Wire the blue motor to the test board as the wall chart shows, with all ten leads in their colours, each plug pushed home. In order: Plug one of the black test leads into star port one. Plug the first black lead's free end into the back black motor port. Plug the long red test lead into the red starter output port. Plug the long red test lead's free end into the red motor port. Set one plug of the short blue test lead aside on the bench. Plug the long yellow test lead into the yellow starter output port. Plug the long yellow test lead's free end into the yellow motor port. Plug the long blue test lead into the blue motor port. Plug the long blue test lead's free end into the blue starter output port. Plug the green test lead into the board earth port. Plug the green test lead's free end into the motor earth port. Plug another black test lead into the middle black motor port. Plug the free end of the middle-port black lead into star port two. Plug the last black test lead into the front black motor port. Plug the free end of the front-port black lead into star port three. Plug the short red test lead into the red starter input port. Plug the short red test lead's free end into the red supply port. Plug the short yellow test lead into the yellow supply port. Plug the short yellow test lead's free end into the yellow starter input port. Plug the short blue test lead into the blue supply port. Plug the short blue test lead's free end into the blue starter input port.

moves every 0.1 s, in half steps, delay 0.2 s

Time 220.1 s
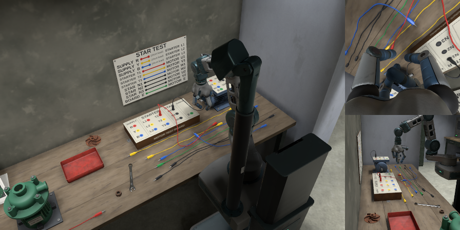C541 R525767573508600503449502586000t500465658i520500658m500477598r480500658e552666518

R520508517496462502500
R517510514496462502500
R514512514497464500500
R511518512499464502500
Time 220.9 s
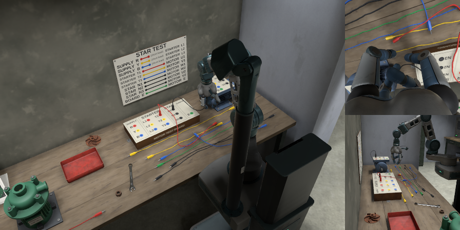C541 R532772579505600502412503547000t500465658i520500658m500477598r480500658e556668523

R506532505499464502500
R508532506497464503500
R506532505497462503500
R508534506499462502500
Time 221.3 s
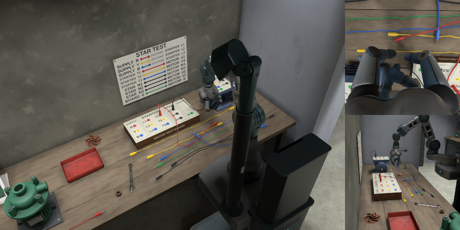C541 R533778580503600501402503521000t500465658i520500658m500477598r480500658e557670527

R508532506499464502500
R505532507499464502500
R506532505500464503500
R506524505500472503500
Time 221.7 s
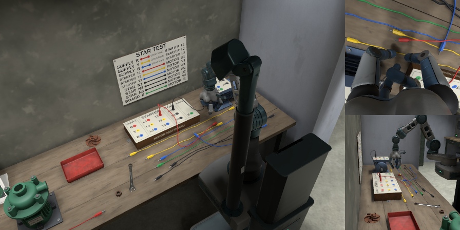C541 R535786582501600500400501493000t500465658i520500658m500477598r480500658e557672532

R505514504499482502500
R502508501500492500500
hold
hold
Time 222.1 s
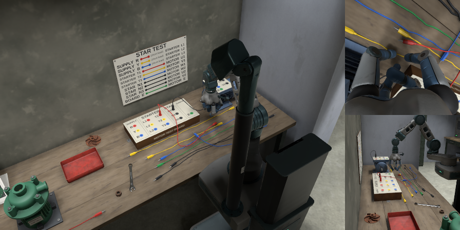C541 R535790583500600499403500475000t500465658i520500658m500477598r480500658e557675536

R500498500500500500500
hold
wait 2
R501502496501492498500
R503506490505484497500
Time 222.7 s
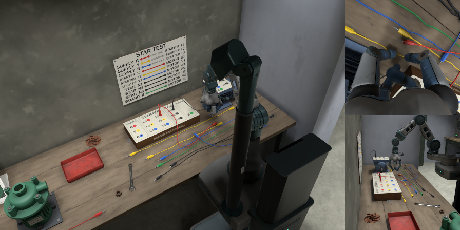C541 R535790583500600500403500475000t500465658i520500658m500477598r480500658e557675536

R506510487508476494500
R507510482508470491500
R507512480508466491500
R505512478508466491500e497500485
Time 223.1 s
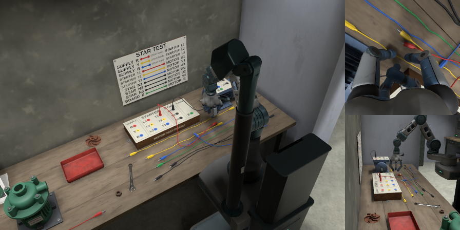C541 R537792581503600504408504462000t500465658i520500658m500477598r480500658e557674534

R507512480506466490500
R507512480506466487500
R507516480506466487500
R505518481505468488500
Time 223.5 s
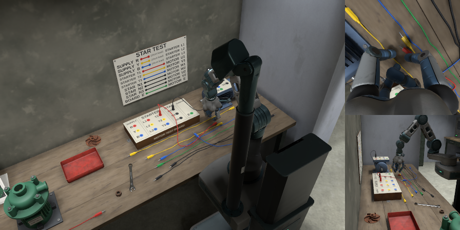C541 R538794576509599510421513440000t500465658i520500658m500477598r480500658e556674531

R506524487504480493500
R501530493503490497500
R500526497
R500516500
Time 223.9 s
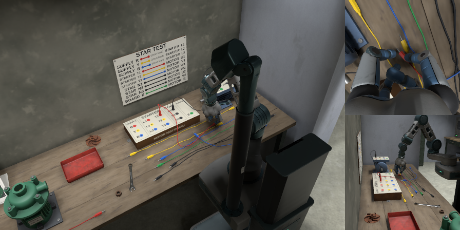C541 R539799573513598515435520427000t500465658i520500658m500477598r480500658e552674530

R497508503
R492506506
R491506508
R489504509
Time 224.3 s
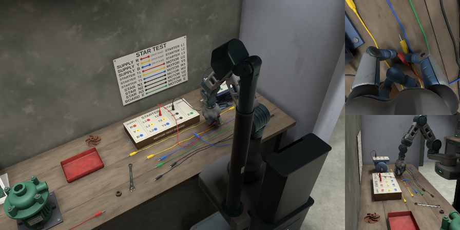C541 R539802573513598516435521427000t500465658i520500658m500477598r480500658e550677532

R488502511
R488502511
R488502511
R488500511
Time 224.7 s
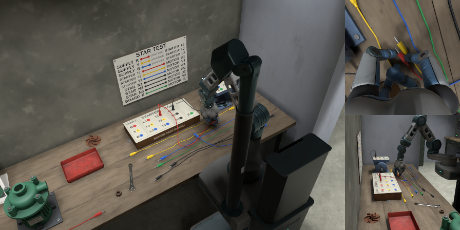C541 R536803576513598516435521427000t500465658i520500658m500477598r480500658e548678533

R491500508
hold
hold
R501486498493500505500
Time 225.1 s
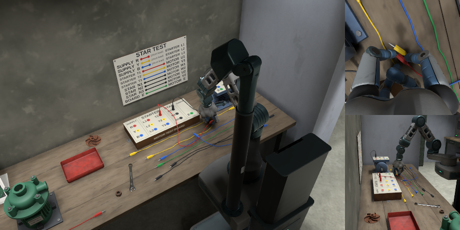C541 R535803577513598516435521427000t500465658i520500658m500477598r480500658e547679534

R500472500485500511500
R495456506482500516500
R484448513482500516500
R480454515485500511500
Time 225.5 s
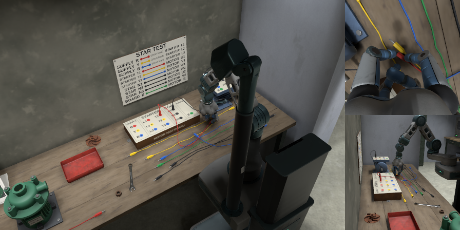C541 R534799577508599509434513426000t500465658i520500658m500477598r480500658e550677534

R483468512491500508500
R489484507
hold
R498500499499500502500
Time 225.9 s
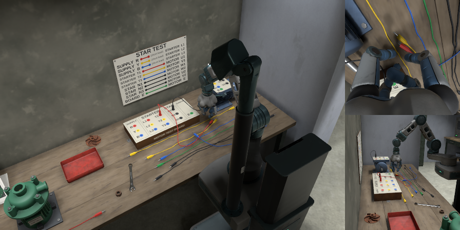C541 R531791579501600501434501425000t500465658i520500658m500477598r480500658e556675534

hold
hold
hold
hold
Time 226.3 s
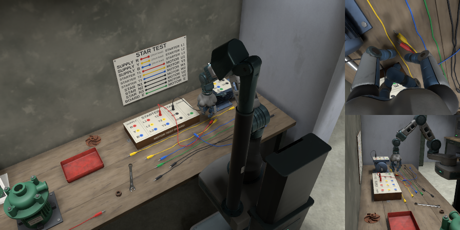C541 R530790579500600500434500425000t500465658i520500658m500477598r480500658e556675534

R507508498501492498500
R514518493505484497500
R523530488507476495500
R526538485508472494500
R520542488507478495500
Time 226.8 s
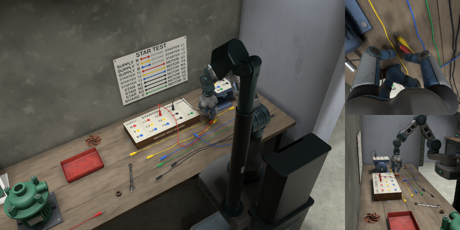C541 R532793579501600502440503420000t500465658i520500658m500477598r480500658e556675534

R511540493504488498500
R504532498501494498500
R502522501
R500514500
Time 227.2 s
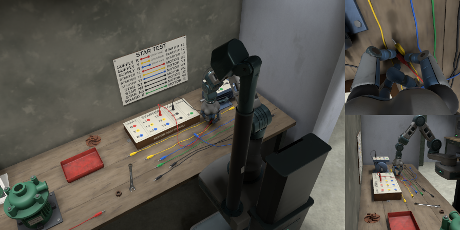C541 R536802576504600506452507413000t500465658i520500658m500477598r480500658e555678536

R500510500
R500508497
Rt500501499i501500500
hold
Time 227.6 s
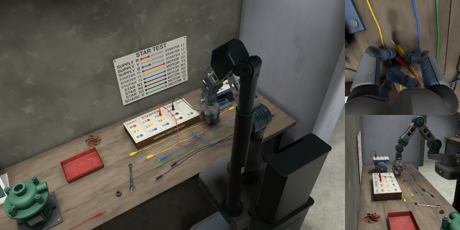C541 R536804577504600507452508413000t500465658i520500657m500477598r480500657e554679537

hold
R501506498i501500501r500500501
hold
Rt500499501i501500502r499500502
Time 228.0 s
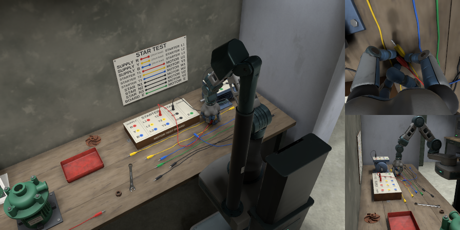C541 R536804577504600507452508413000t500466657i520500657m500477598r480500657e554679537

R501500498
R500496497
R499498494i500500499r500500499
R498500493499502502500r500500498
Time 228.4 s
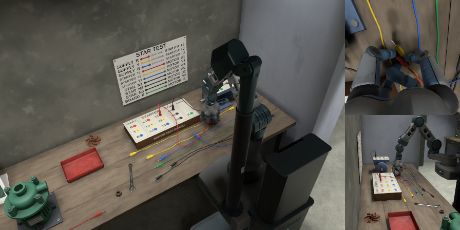C541 R536804577504600507452508413000t500465658i520500658m500477598r480500658e554679537

R498504496r500500499
hold
Rt500501499
R500500500500500500500
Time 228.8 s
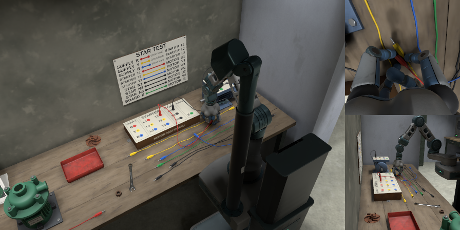C541 R536804576503600506451507413000t500465658i520500657m500477598r480500657e554679537

hold
Rt500501500
Rt500500501
hold
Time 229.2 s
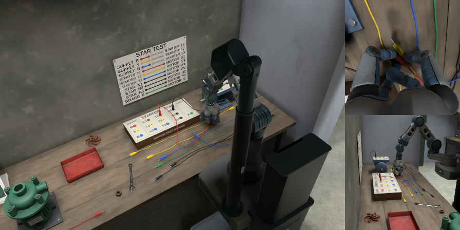C541 R536804576503600506451507413000t500466657i520500657m500477598r480500658e554679537

Rt500499501
Rt500498500
hold
R500502500500498500500
R499504502t500501500
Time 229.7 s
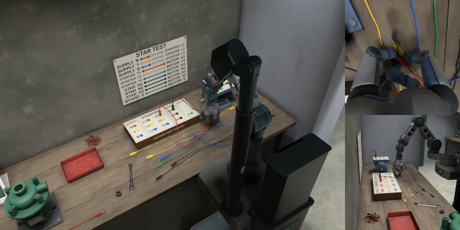C541 R536804576503600506451507413000t500465658i520500657m500477598r480500658e554679537

R499506502
R498508499t500503500
hold
Rt500503499i500500501
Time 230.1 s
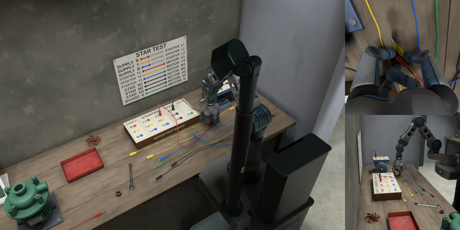C541 R536804576503600507452507413000t500464658i520500657m500477598r480500657e554679537

R501506498498500499500i501500502r499500501
Rt500500499
Rt500498500i502500502
Rt500498501i503500502
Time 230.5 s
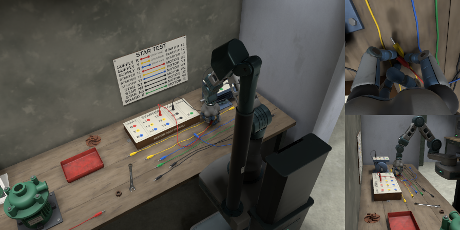C541 R536804576503600507452507413000t500468657i519500657m500477598r480500657e554679537

Rt500495501i501500500
Rt500495501i502500500r501500500
Rt500496500i503500499
Ri503500500
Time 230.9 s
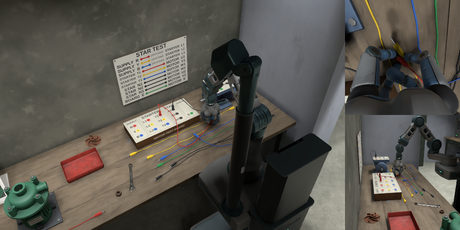C541 R536804576503600506452507413000t500464658i519500658m500477598r480500658e554679537

Ri503500500
R501506498i501500501r498500500
hold
Ri499500502r497500500
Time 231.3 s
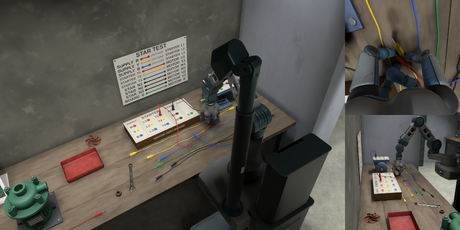C541 R535804576503600507452507413000t500461658i521500657m500477598r481500657e554679537

Ri498500501r497500501
Ri498500502r497500502
Rr499500502
Ri501500502r500500502
R497508500
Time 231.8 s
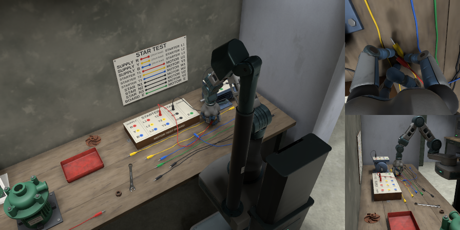C541 R536804576504600506452507413000t500461657i519500657m500477598r479500657e554679537

hold
hold
R496508499i504500498r501500498
R495510496i507500499r500500498
R494510495i507500499r498500498
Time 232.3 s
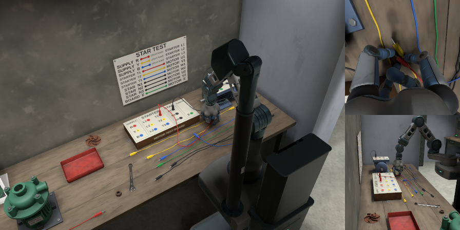C541 R536804576504600506452507413000t500461657i519500659m500477598r480500659e553679537

R495510493
R494512495i505500502r495500501
Ri501500502r493500503
hold
